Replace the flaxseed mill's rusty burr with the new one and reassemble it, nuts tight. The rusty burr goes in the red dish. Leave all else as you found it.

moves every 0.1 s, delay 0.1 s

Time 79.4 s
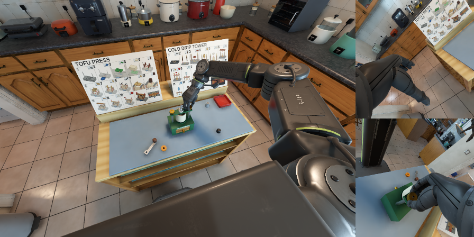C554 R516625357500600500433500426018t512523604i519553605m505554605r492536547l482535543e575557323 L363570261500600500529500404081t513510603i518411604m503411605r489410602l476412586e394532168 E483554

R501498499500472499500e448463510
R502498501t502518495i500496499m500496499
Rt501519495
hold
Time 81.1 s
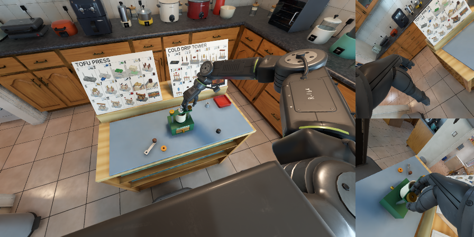C554 R516624357502600500407502463029t512518605i520560605m505560606r492534550l482534546e582549320 L362570261500600500529500404081t513510603i518411604m503411605r489410602l476412586e393532168 E483554

R499497499501551502500r500500502l500500501
R499498498501539502500r500500502l500500501
R499499499501533501500
R500499498501531501500l501500501e484464503
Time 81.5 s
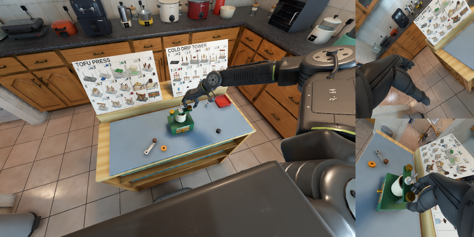C554 R516623358502600500404502526030t512518605i520561605m505561606r492534554l481534548e590543315 L362570261500600500529500404081t513510603i518411604m503411605r489410602l476412586e393533169 E483554

R500499497500530501500r500500501l501499501e492481501
R500499497499531501500l501500501e509508496
R500499498500532501500l500499501e518530494
R502499501501534500500e516537495
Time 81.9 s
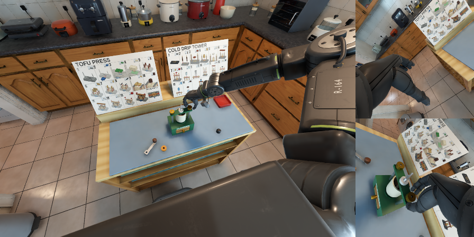C554 R516623357501600499418501558030t512518605i520561605m505561606r492534555l482533550e589536315 L363570261500600500529500404081t513510603i518411604m503411605r489410602l476412586e394532169 E483554

R502498502502542500500e510535498
R502499502501554500500
R500498501501564500500e476519516
R500499500501568500500e460508523
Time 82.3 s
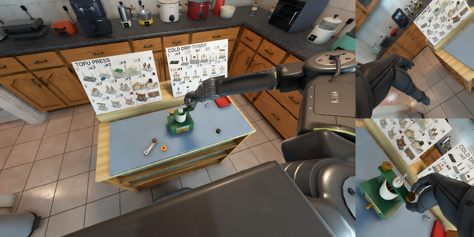C554 R516623357501600499453502588030t512518605i520561605m505561606r492534556l482532550e592547314 L362570261500600500529500404081t513510603i518411604m503411605r489410602l476412586e393533169 E483554

R499499499501569500500e447489527
R500500499501569499500e432472527
R500500499501570498500e419456523
R502499499501570497500e414454515
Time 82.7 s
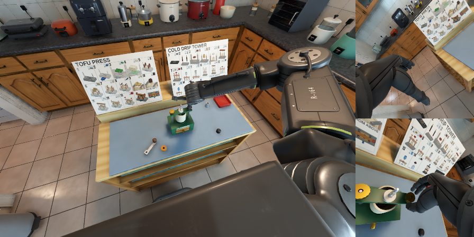C554 R516623357498600498529502596030t512518605i520561605m505561606r492534556l482532550e577546322 L362570261500600500529500404081t513510603i518411604m503411605r489410602l476412586e393532169 E483554

R502499500501570497500e417462507
R502501500501570498500e426476501
R501501500500554499500e446489499
R500500500500532500500
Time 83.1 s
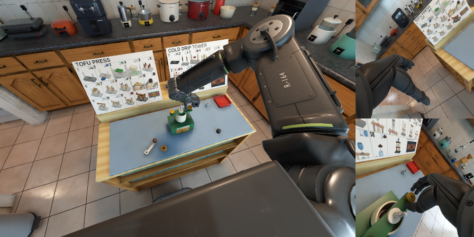C554 R517624357500600500589500546030t512518605i520561605m505561606r492534556l482532550e551534326 L363570261500600500529500404081t513510603i518411604m503411605r489410602l476412586e394532169 E483554

R500499500500513500500
hold
hold
R501500499
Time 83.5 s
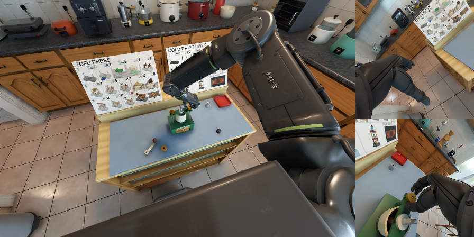C554 R516624358500600500598500519030t512518605i520561605m505561606r492534556l482532550e544533326 L363570261500600500529500404081t513510603i518411604m503411605r489410602l476412586e394532168 E483554

Rt500505500i500495500m501495500
Rt500506500i500494500m501494500e496500500
R500500499500499500500i500494500m500494500e493497499
Rt501500500i500494500m500494500e491495498
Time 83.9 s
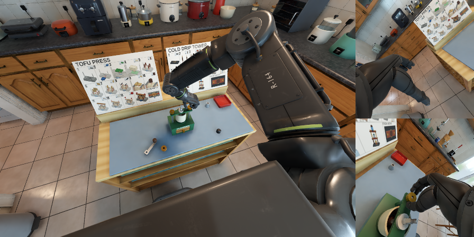C554 R516624358500600500598500519024t512521605i520557606m506557606r492534556l482532550e544533326 L363570261500600500529500404081t513510603i518411604m503411605r489410602l476412586e394532169 E483554

R501500499500498500500t500501500i500498500m500498500
R501500499500498500500t501507498i499496499m500496498r500500499l500501499
R500500499500496500500t501514496i499495498m500494497r500500497l501500498
R500500499500492500500t501517495i499493497m499493496
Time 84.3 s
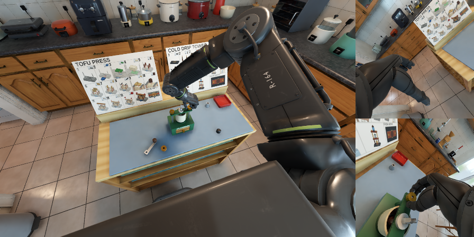C554 R516624358500600500598500520021t513521605i520555606m506555606r492534555l482533550e542531325 L363570261500600500529500404081t513510603i518411604m503411605r489410602l476412586e394532169 E483554

R501500499500482500500l501500498
R502499500500464500500t501514496i498492498m499492497r500500498l501500498
R502499500500447500500t500514496m500492497r500500498
R502499499499436500500r500500498l500500498e540491498
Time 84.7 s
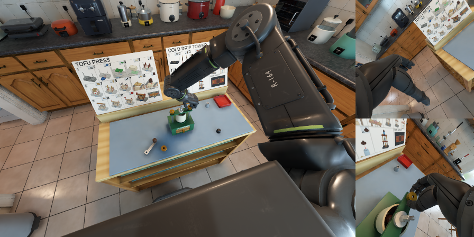C554 R516625357501600500592499538018t513524604i520554605m505555605r492534553l483533548e543529325 L363570261500600500529500404081t513510603i518411604m503411605r489410602l476412586e394532169 E483554

R501500498499431501500e562504498
R501500498499430501500r500500498l500500498e581520496
R501500498500430501500e588533490
R501499498500430501500e588540482
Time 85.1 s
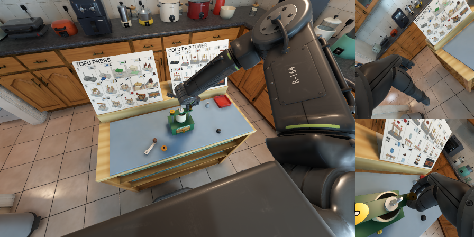C554 R516625358501600499541501591018t513524604i519554605m505554605r492533551l482533546e560529324 L363570261500600500529500404081t513510603i518411604m503411605r489410602l476412586e394532169 E483554

R502499498500431501500t499514496r500501498l500501499e578540476
R502499499500431501500e564534474
R503500499500434501500e543522479
R502500499501443502500
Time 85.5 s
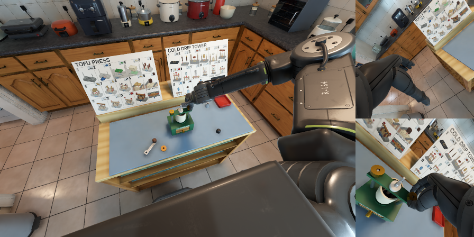C554 R515625357502600498463503593018t513524604i519554606m505555605r492534548l482534544e585541317 L362570261500600500529500404081t513510603i518411604m503411605r489410602l476412586e393533168 E483554

R502499499501453503500t499513496r500501499l500501499e502490497
R502499500501461502500e498493500
R502499501500462501500e502514500
R501499501500458501500e509538498
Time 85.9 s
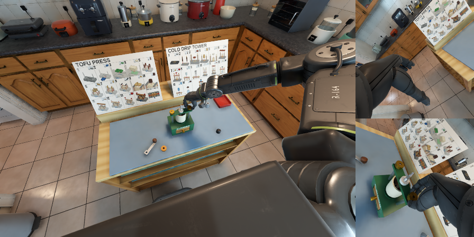C554 R516625357501600499416501555018t512525604i519554606m505556605r492535547l482535543e590541315 L363570261500600500529500404081t513510603i518411604m503411605r489410602l476412586e393533168 E483554

R502499500499453501500r499501499
R502499500499446502500
R502499500499439502500
R501499500499433502500e461519521
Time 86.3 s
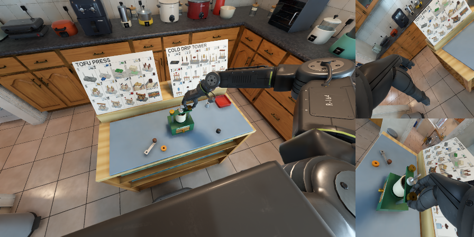C554 R516625358502600500400502507018t512524604i520554606m505555605r491536547l482535543e591552315 L362570261500600500529500404081t513510603i518411604m503411605r489410602l476412586e393533169 E483554

R501499500499431501500e449510525
R500499499499436501500
R500499499498445501500e445492521
R499500498498453500500e442473519
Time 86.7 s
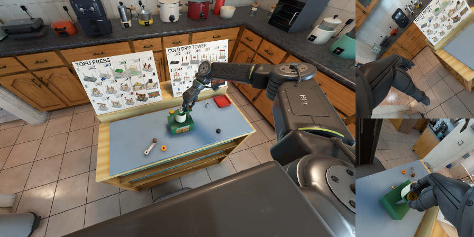C554 R516625358501600501423501436018t512524604i520554606m505555605r491536547l482535543e577557322 L363570261500600500529500404081t513510603i518411604m503411605r489410602l476412586e393533169 E483554

R500499498499461500500e435456515 Le500499500
R501498500500474499500t499515496i500494498m500494498e449464509
hold
hold
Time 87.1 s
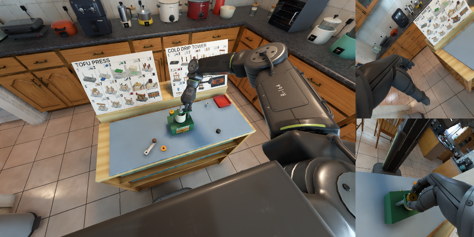C554 R515625357500600499462499408018t512522604i519552605m505553605r491536547l482535543e559547327 L363570261500600500529500404081t513510603i518411604m503411605r489410602l476412586e393532168 E483554

hold
hold
Rt498512496i499495498
Rt498509497i499496498m501495498
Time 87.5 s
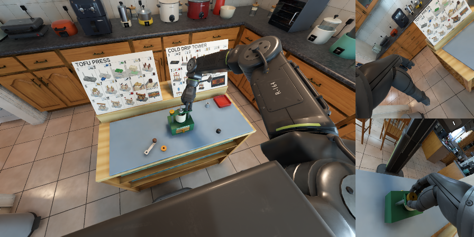C554 R516625357500600500465500406018t512524604i520553605m505555605r491536547l482535543e556545327 L363570261500600500529500404081t513510603i518411604m503411605r489410602l476412586e394532168 E483554

hold
R500498499t499510497
Rt499512497i499495499m500494498
Rt499514497i499494499m499493498
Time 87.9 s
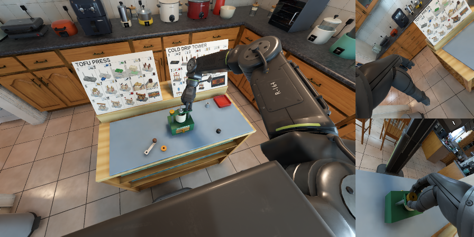C554 R516625357501600499465500406018t512523604i520553605m506555605r491536547l482535543e556545327 L363570261500600500529500404081t513510603i518411604m503411605r489410602l476412586e394532168 E483554

Rt499514496
Rm499492497
Rt500514496
Rt500513496
Rt500506498i499497499m500496499
R501498499501501500500t499500500i500501500m500501500
R501498499501506500500t500499500
R502497499500514500500t500499500i500502500m500502500e517503498
R502497499500529500500t500498500i500502500m500502500e535506494
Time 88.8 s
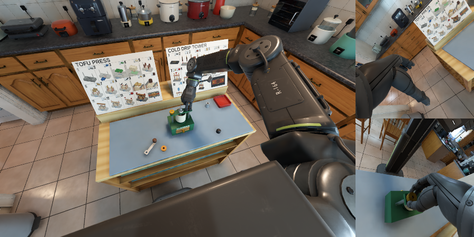C554 R516624357501600500463500407021t512522605i521555605m505556606r491536547l482535543e557545327 L363570261500600500529500404081t513510603i518411604m503411605r489410602l476412586e394532168 E483554

R502496499500546500500t500497500i500503500m500504500e554511489
R502496499501560500500t500496500i500505500r500500501l500499502e568513481
R502496500501567501500t501498500r500498505l500498504e569514476
R502497500501570501500i499502500r500499504l500499503e560505474
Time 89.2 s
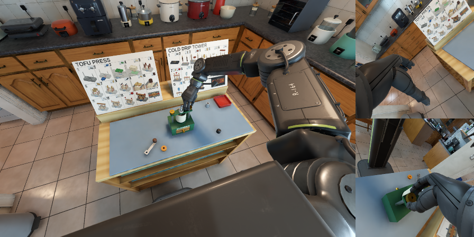C554 R516624357502600500427501431027t512519605i521558605m505560606r491536547l482535543e572547324 L363570261500600500529500404081t513510603i518411604m503411605r489410602l476412586e394532168 E483554

R501497500501570502500r500499506e550497474
R500498499501564502500l501500501e534490480
R499498498501554502500r500499504l501500501
R499498499501545502500r500500502e505475494
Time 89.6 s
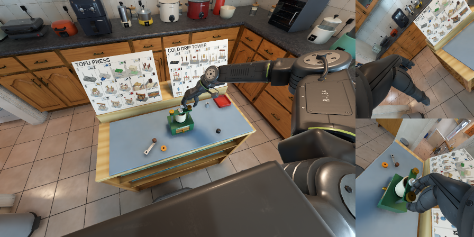C554 R516623358503600500400503504029t512518605i520560605m505560606r491534553l482533546e589547316 L362570261500600500529500404081t513510603i518411604m503411605r489410602l476412586e393532169 E483554

R500498498500540501500l500500501e500476497
R500499497500539501500l500500501e505495496
R500499497500541501500l500500501e510516495
R500499499501543501500l500500501
